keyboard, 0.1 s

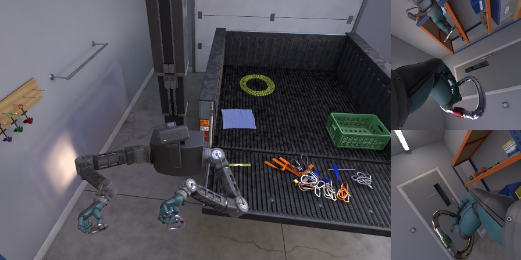R -442 976 508, 37 23 -90, -85 -29 -43, 0, tips 17 34 106, 19 53 108, 7 45 63, -10 43 56. L -119 993 554, 16 -1 -99, 95 29 15, 0, tips 18 -36 106, 19 -55 107, 6 -44 63, -10 -43 55. Base. Camera 1517, -1 64 77, 100 1 0

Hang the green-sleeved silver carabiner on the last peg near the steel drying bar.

B 0 -8 -2.1
